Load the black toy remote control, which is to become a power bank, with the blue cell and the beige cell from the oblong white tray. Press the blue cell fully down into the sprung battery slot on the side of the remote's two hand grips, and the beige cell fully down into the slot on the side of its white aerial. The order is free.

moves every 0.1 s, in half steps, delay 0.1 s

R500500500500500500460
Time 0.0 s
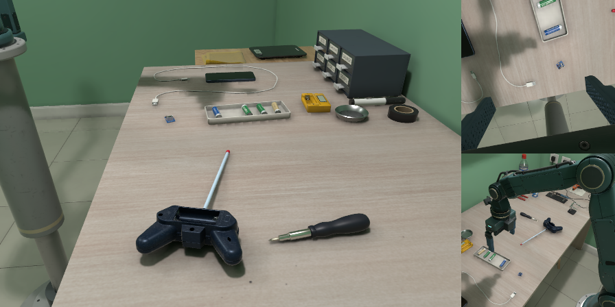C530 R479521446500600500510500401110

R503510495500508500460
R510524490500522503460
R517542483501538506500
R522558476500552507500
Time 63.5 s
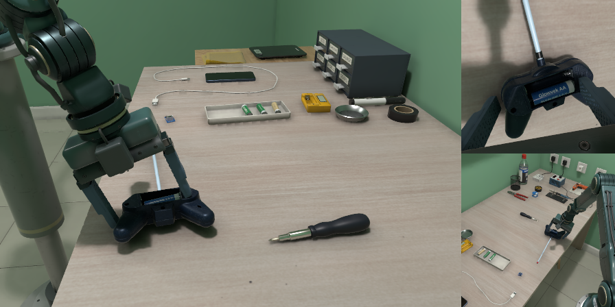C530 R475578343530595500592471526096

R500470500
R503460502498500506500
R508460506496500519500
R515466510493502527500
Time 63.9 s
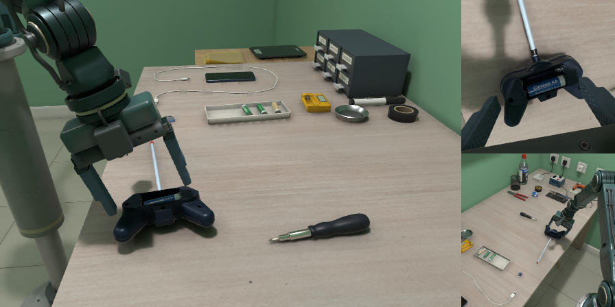C530 R476571343524597499594477526096

R520474514492502529474
R518484516493502527500
R517492514495502524500
R511496508497502515500
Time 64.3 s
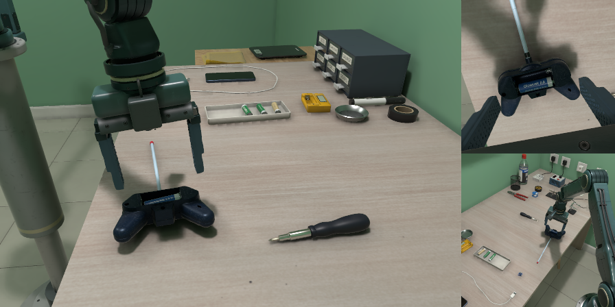C530 R480566346505600494597497525080

hold
R502500501499500502500
hold
hold
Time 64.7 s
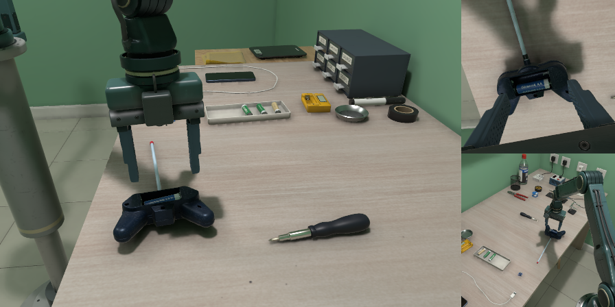C530 R480566347502600493597500525070

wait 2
R498502499500500500460
R498504499500498500460
R497508500500496500460
R497512500500496500460
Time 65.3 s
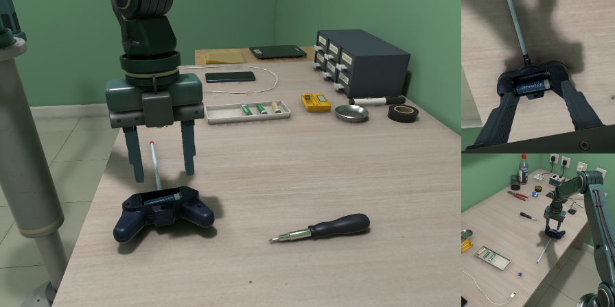C530 R480567347502600493597500526045

R498514499500498500466
R501514498
R501512498
R501514498
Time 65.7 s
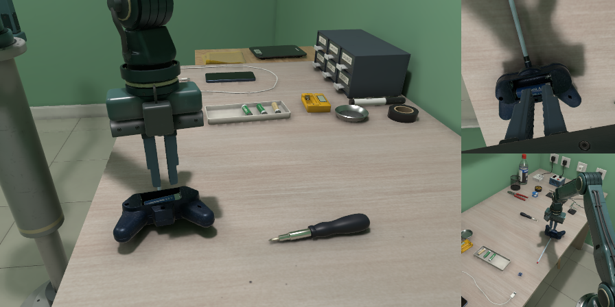C530 R480570346502600493596500527001

R501514498
R500512500
R500512500
R500514500
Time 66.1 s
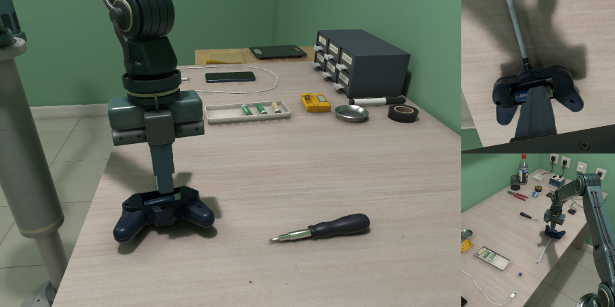C530 R480572346502600493596500527000

R500516500
R500516500
R499518502
R496520502
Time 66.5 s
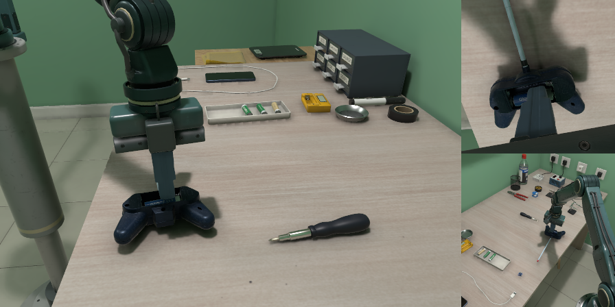C530 R480575346503600492596500527000

R495520504
R495520507
hold
hold
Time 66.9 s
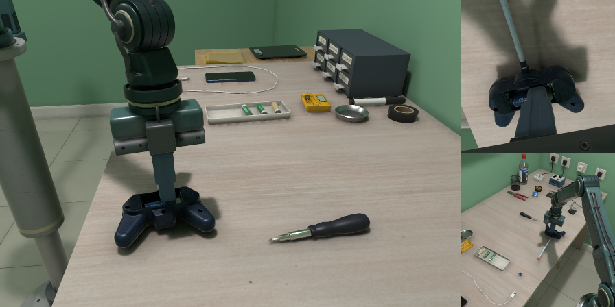C530 R480575346503600491596500527000

hold
hold
R495510507
R497502505
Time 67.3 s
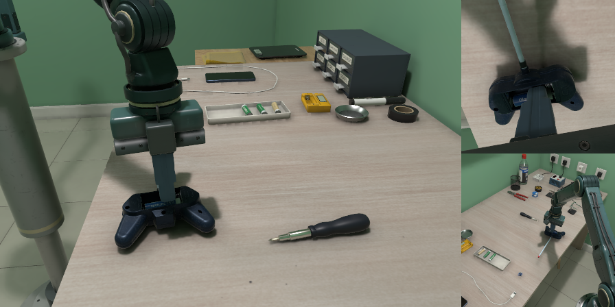C530 R480575346503600491596500527000

R498494503
R500484503
R508468513
R515458530502500501520
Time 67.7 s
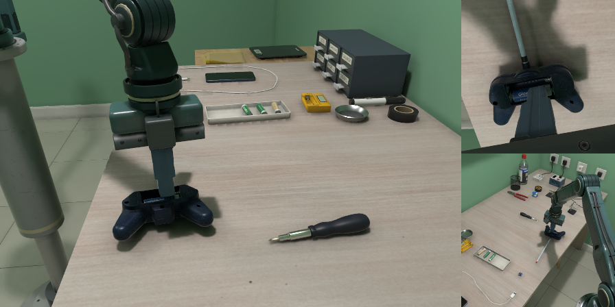C530 R480573347502600493596500527000

R532456562504502501500
R545462591506506502500
R552472606508508503500
R556482611509508501500
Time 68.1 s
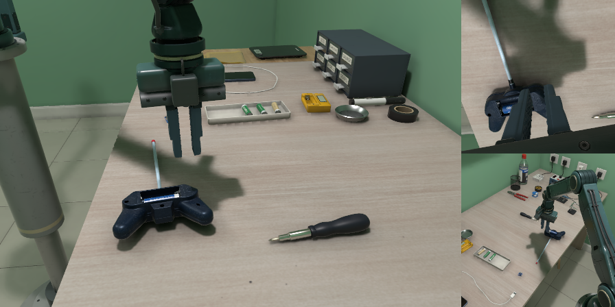C530 R489564365501600496597500523020

R557488612509506501500
R557492612509506501500
R556496611510508503500
R556498611510508503500
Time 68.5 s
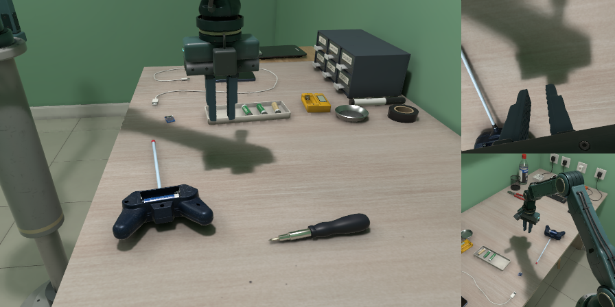C530 R500562386500600502598500519020

R556500611509508501500
R556504611510508500500
R557504610510506500500
R557506610510506500500
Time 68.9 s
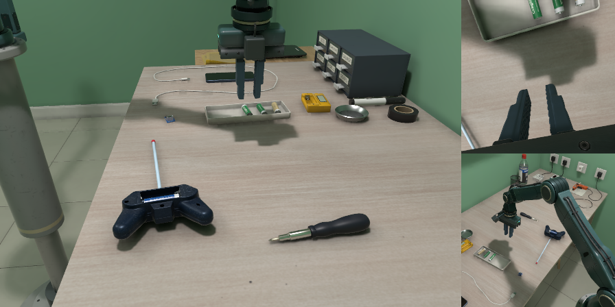C530 R512562410499600509599500513020

R557510612510508500500
R554512607509508501500
R543514587507506500500
R531514559506504499500
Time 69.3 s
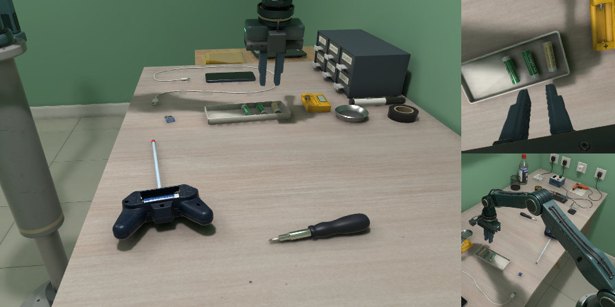C530 R524564433498599515600500508020

R517510532
R506504509503502500500
hold
hold
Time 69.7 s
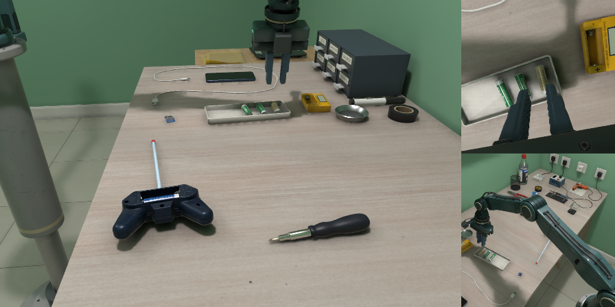C530 R527566439499598517600500506020

R501510496500498500500
R504522491
R506536485500498500500
R507544483
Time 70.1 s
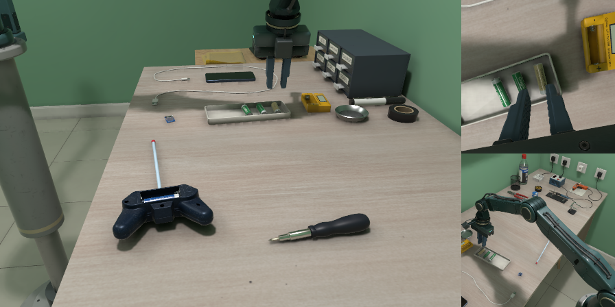C530 R528570437499598517600500507020

R505546486500498500500
R505540493
R502534497
R500528500
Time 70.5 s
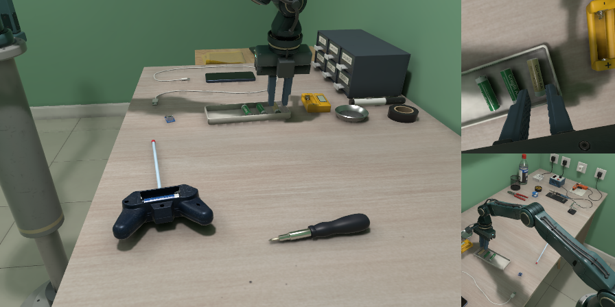C530 R529579435498598517600500508020

R500522500
R500516500
R500510500
R500506500
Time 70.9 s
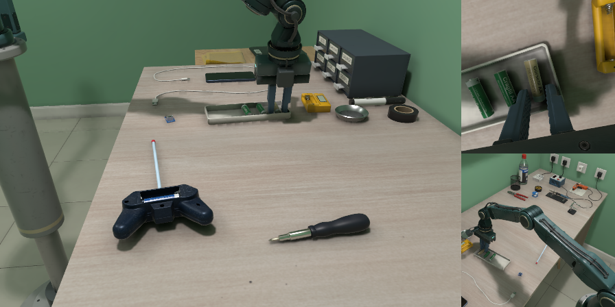C530 R529582435498598517600500508020

hold
hold
R500500500500500500493
hold
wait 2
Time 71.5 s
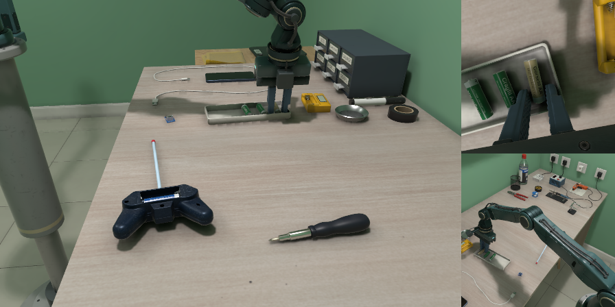C530 R529583435498598517600500508020

hold
R500500500500500500495
hold
R500500500500500500495
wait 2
R496474495
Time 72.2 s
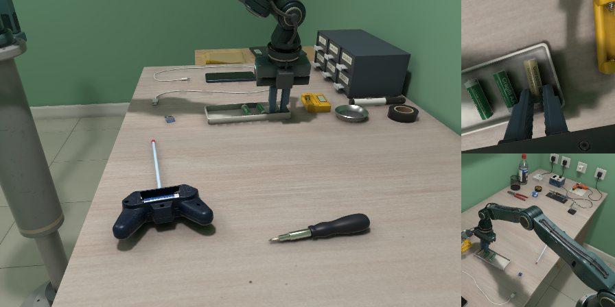C530 R529583435498598517600500508013

R489450487500502500500
R476438468496516499500
R462440450491532499500
R449442434488544499500
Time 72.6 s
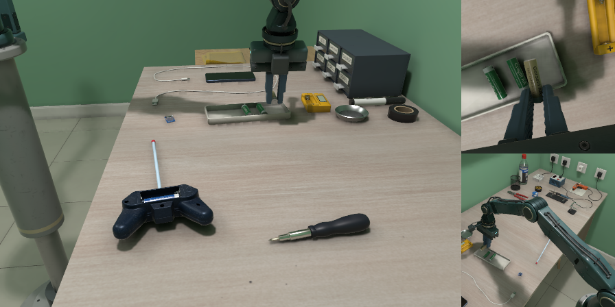C530 R525573431501599515600499500013

R437452420486552500500
R427460409484556501500
R423470405485556504500
R419478403485558507500
